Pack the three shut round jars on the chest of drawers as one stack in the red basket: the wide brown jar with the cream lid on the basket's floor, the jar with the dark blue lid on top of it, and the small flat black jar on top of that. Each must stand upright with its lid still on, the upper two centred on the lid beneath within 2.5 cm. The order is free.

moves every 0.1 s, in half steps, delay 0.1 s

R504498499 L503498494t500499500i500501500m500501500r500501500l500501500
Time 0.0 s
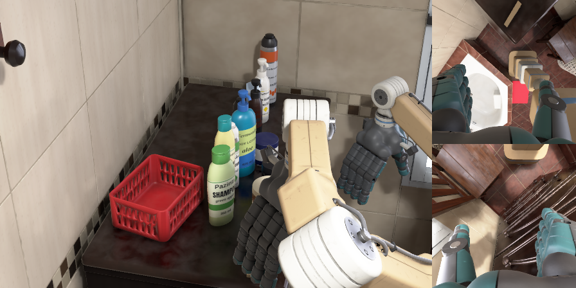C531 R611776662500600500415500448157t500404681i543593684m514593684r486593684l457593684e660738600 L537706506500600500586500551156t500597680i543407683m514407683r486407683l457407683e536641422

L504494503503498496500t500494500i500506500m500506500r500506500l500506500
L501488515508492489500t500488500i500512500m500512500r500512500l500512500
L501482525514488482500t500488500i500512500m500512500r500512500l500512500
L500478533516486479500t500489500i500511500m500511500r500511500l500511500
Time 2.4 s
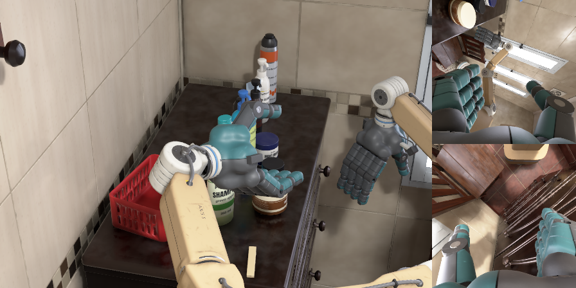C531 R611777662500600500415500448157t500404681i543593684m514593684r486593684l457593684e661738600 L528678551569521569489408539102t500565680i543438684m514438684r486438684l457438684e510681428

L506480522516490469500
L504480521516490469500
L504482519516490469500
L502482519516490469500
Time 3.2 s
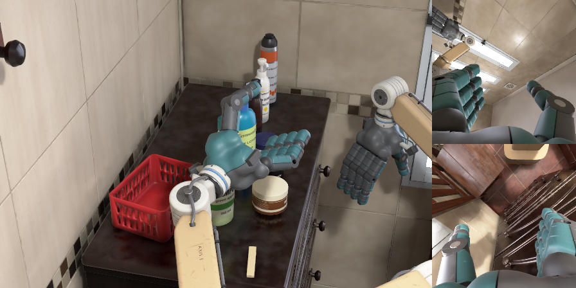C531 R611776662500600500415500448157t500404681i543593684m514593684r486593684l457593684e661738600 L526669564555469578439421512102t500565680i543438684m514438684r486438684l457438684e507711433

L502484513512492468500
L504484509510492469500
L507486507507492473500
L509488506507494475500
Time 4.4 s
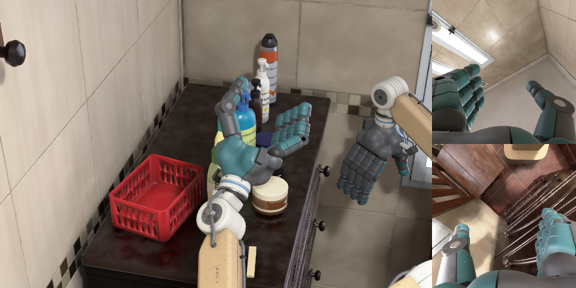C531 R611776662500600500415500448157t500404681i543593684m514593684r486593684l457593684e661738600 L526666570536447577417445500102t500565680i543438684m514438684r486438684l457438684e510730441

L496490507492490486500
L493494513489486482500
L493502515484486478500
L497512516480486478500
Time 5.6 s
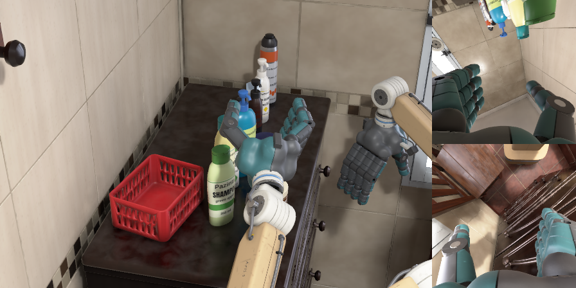C531 R611777662500600500415500448157t500404681i543593684m514593684r486593684l457593684e661738600 L526680582502476597403475496102t500565680i543438684m514438684r486438684l457438684e510734445

hold
hold
hold
hold
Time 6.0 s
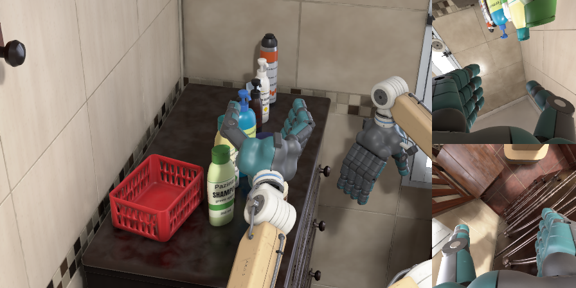C531 R611776662500600500415500448157t500404681i543593684m514593684r486593684l457593684e660738600 L526680582502477597403475496102t500565680i543438684m514438684r486438684l457438684e510733445

L513488509497502483500
L524482525494506468500
L544486537487512461500
L557496542479516459500
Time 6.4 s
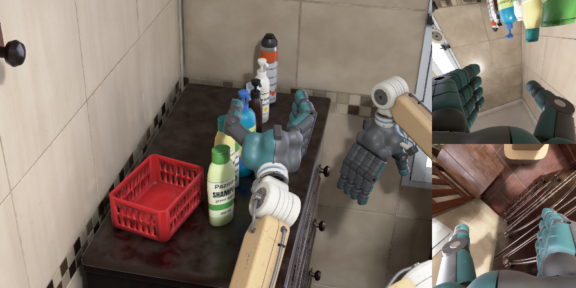C531 R611776662500600500415500448157t500404681i543593684m514593684r486593684l457593684e661738600 L529678586502480598400491500102t500565680i543438684m514438684r486438684l457438684e511738453

L568508540472518464500
L572520537467518469500
L566534529460514474500
L555548523455510479500
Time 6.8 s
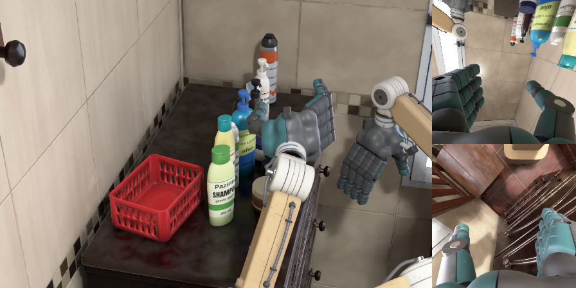C531 R611777662500600500415500448157t500404681i543593684m514593684r486593684l457593684e661738600 L543682596512500599403519512102t500565680i543438684m514438684r486438684l457438684e515746477

L534560515452504484500
L511568506452496486500
L488572498451486488500
L473574491453480491500
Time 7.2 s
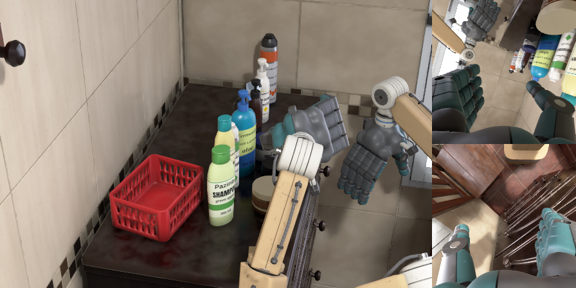C531 R611777662500600500415500448157t500404681i543593684m514593684r486593684l457593684e661738600 L548700599513537592406535499102t500565680i543438684m514438684r486438684l457438684e523747498

L462570486459476492500
L456566483464474495500
L456558483468474496500
L460552484474476497500
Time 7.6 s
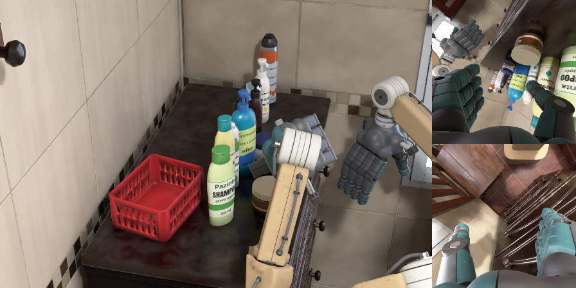C531 R611777662500600500415500448157t500404681i543593684m514593684r486593684l457593684e661738600 L540714597501558581410536476102t500565680i543438684m514438684r486438684l457438684e526748503

L468546488480480498500
L475540491484484497500
L486532497490488498500
L494526501494492501500
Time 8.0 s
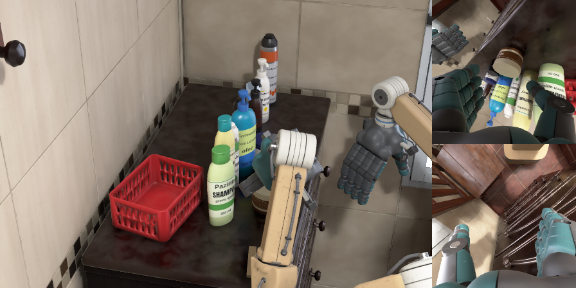C531 R611777662500600500415500448157t500404681i543593684m514593684r486593684l457593684e661738600 L533726595492569572416534458102t500565680i543438684m514438684r486438684l457438684e531752506

L500514502
hold
hold
L501496496
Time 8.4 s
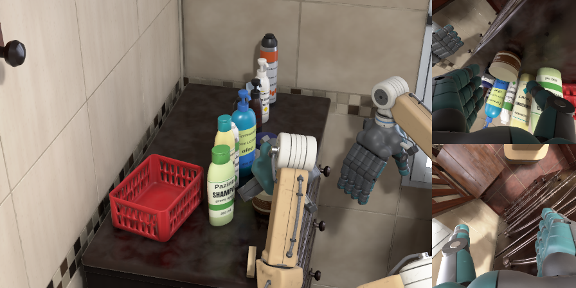C531 R611777662500600500415500448157t500404681i543593684m514593684r486593684l457593684e661738600 L532728596490570570416532456102t500565680i543438684m514438684r486438684l457438684e533753507

hold
hold
L503494496
L503492494
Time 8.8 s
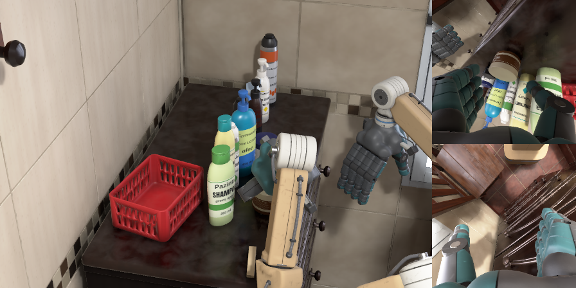C531 R611777662500600500415500448157t500404681i543593684m514593684r486593684l457593684e661738600 L532728595490570570416532456102t500565680i543438684m514438684r486438684l457438684e533753506

hold
hold
hold
L507502507497500506500t500499500i500501500m500501500r500501500l500501500
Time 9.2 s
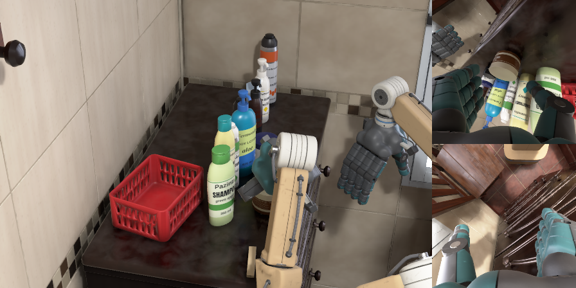C531 R611777662500600500415500448157t500404681i543593684m514593684r486593684l457593684e661738600 L532728595490570570416532456102t500565680i543438684m514438684r486438684l457438684e533753506

L513510517494500509500
L516518523492500511500
L511526525492500511500
L506530522
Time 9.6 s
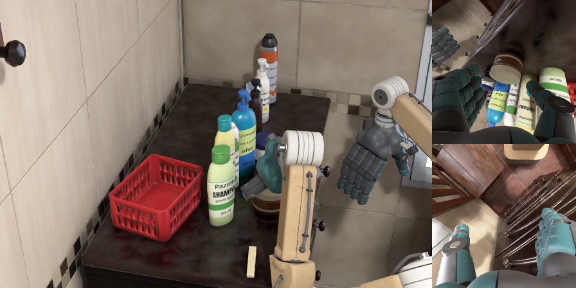C531 R611777662500600500415500448157t500404681i543593684m514593684r486593684l457593684e661738600 L534731599486573567414525455101t500565680i543438684m514438684r486438684l457438684e541755513

L501530516500500502500
L498526512
L496520507
L499508504
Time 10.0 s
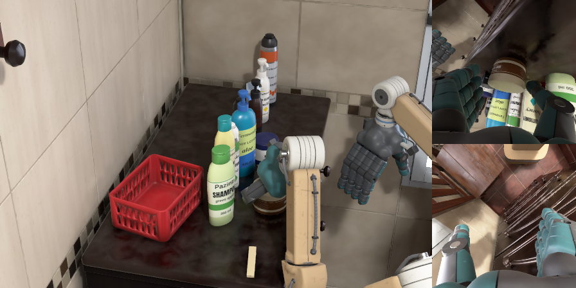C531 R611777662500600500415500448157t500404681i543593684m514593684r486593684l457593684e661738600 L534738604485573566414523455101t500565680i543438684m514438684r486438684l457438684e549760515

L500500500
hold
Lt500496500i500503500m500503500r500503500l500503500
Lt500491500i500508500m500508500r500508500l500508500
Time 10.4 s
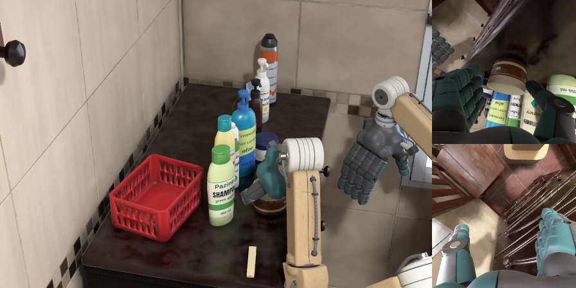C531 R611777662500600500415500448157t500404681i543593684m514593684r486593684l457593684e661738600 L534739604485573566414523455100t500565680i543439684m514439684r486439684l457439684e550760515

Lt500487500i500512500m500512500r500512500l500512500
Lt500487500i500512500m500512500r500512500l500512500
Lt500501500i500512500m500512500r500512500l500512500
Lt500499500i500506500m500506500r500506500l500506500
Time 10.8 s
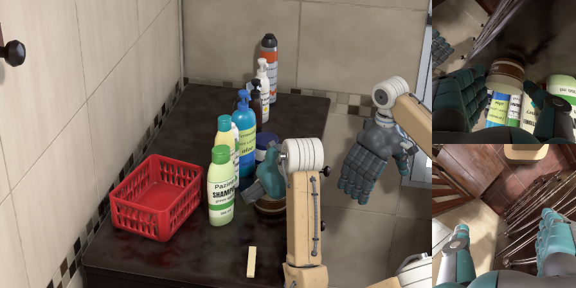C531 R611777662500600500415500448157t500404681i543593684m514593684r486593684l457593684e661738600 L534739604485573566414523455079t500556680i543450684m514450684r486450684l457450684e550760515

Lt500493500i500501500m500501500r500501500l500501500
Lt500482498i500502499m500500499r500502499l500502499
Lt500477497i500504499m500502499r500504499l500504499
Lm500505499
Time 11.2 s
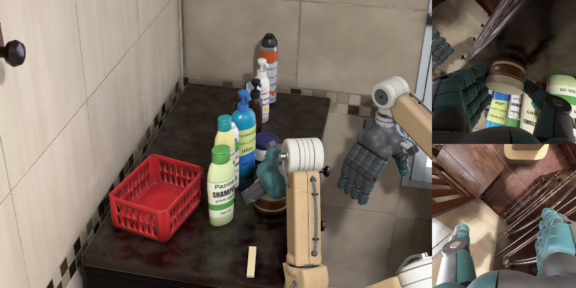C531 R611777662500600500415500448157t500404681i543593684m514593684r486593684l457593684e661738600 L534739604485573566414523455077t500553680i543450683m514450683r486450683l457450683e550761515

Lt500480498i500509499m500509499r500509499l500509499
Lm500510499
hold
L503492496
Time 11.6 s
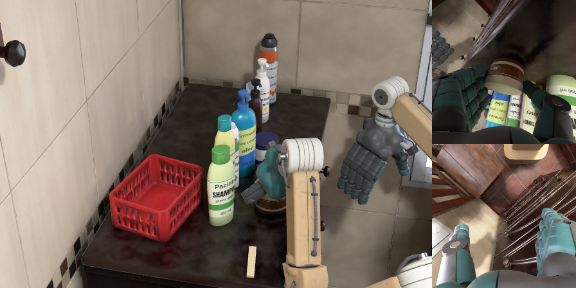C531 R611777662500600500415500448157t500404681i543593684m514593684r486593684l457593684e661738600 L534739604485573566414523455076t500553680i543450683m514450683r486450683l457450683e550761514

L506474491
L506452481
L500442457504504499500
L491442431507506495500
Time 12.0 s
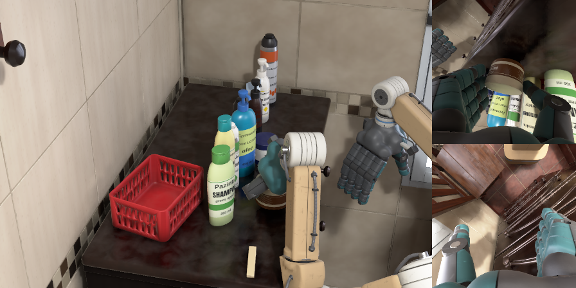C531 R611777662500600500415500448157t500404681i543593684m514593684r486593684l457593684e661738600 L535733602485573567414523456076t500553680i543450683m514450683r486450683l457450683e547758516

L478450416509504494500
L468456414509506494500
L464462422507506493500
L465464430505504495500
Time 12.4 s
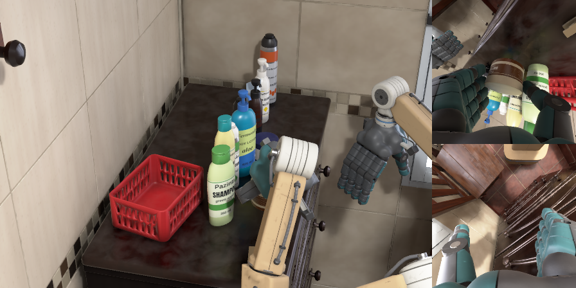C531 R611776662500600500415500448157t500404681i543593684m514593684r486593684l457593684e661738600 L529723585490569572413529460076t500553680i543450683m514450683r486450683l457450683e523749497

L464466434503504494500
L457462439
L448458441
L437452447498500498500
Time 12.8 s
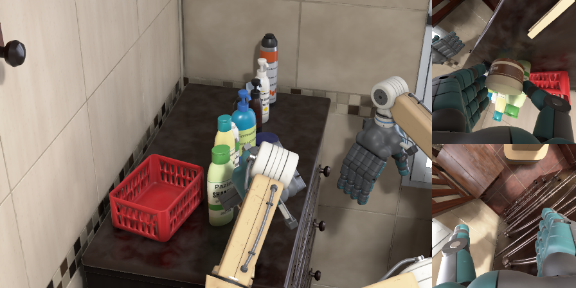C531 R611776662500600500415500448157t500404681i543593684m514593684r486593684l457593684e661738600 L520717571494568573413533462076t500553680i543450683m514450683r486450683l457450683e505726464

L424448452496496497500
L412448469494492499500
L407454488491490502500
L404464510491488502500
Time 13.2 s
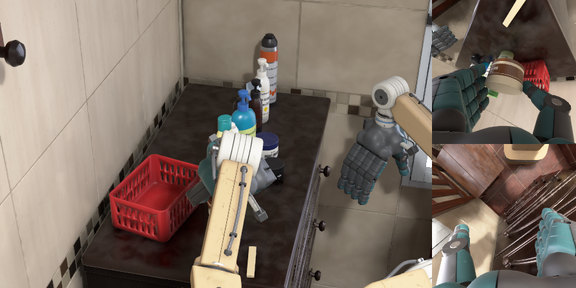C531 R611776662500600500415500448157t500404681i543593684m514593684r486593684l457593684e661738600 L500705563491571570416532457076t500553680i543450683m514450683r486450683l457450683e503701446

L403474528492486500500
L410486543492484500500
L421498558493484503500
L435508571493482503500
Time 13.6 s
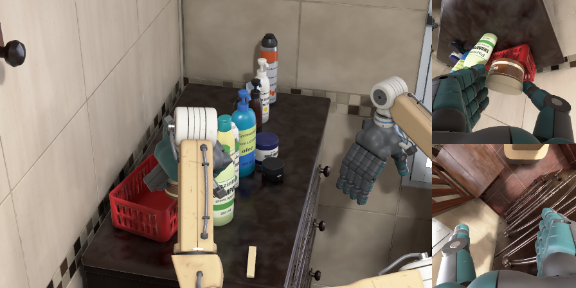C531 R610777662500600500415500448157t500404681i543593684m514593684r486593684l457593684e661738600 L478703572485575564420530447076t500553680i543450683m514450683r486450683l457450683e501711470

L448516579494482501500
L461526582496482501500
L472532580497484504500
L482534572497486504500
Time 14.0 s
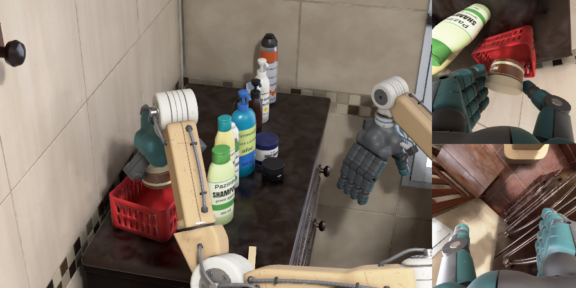C531 R611777662500600500415500448157t500404681i543593684m514593684r486593684l457593684e661739600 L467709590479578559427528437076t500553680i543450683m514450683r486450683l457450683e507715495

L490536561497488504500
L495538546500490502500
L499538535500492502500
L502534523
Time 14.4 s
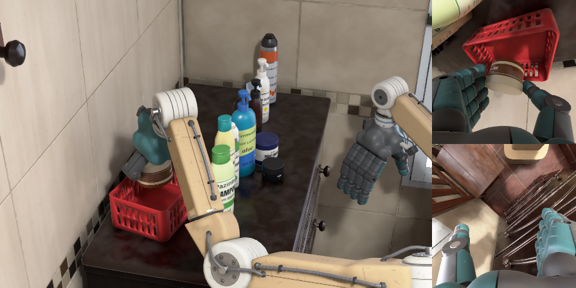C531 R611777662500600500415500448157t500404681i543593684m514593684r486593684l457593684e661739600 L464717600475579556432527432076t500553680i543450683m514450683r486450683l457450683e511717505

L506530513
L505518505502498502500
L506504501
hold
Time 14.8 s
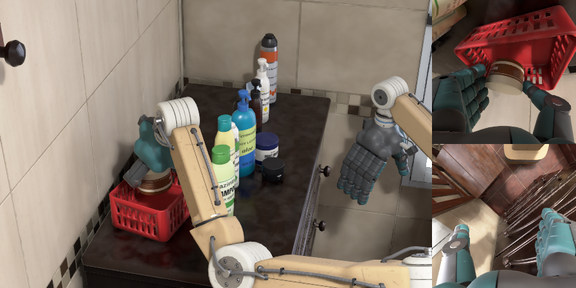C531 R611777662500600500415500448157t500404681i543593684m514593684r486593684l457593684e661739600 L463723603473579556433526431076t500553680i543450683m514450683r486450683l457450683e514721507

hold
hold
hold
hold
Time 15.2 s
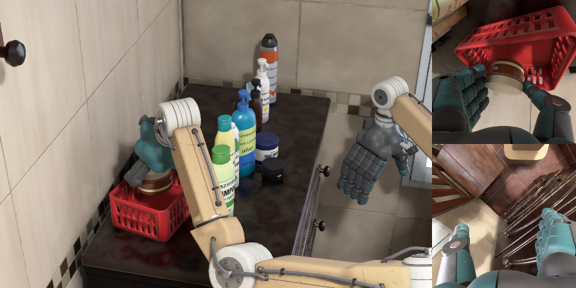C531 R611777662500600500415500448157t500404681i543593684m514593684r486593684l457593684e661739600 L464723603473579556433526431076t500553680i543450683m514450683r486450683l457450683e514722507

L507492497
hold
hold
hold
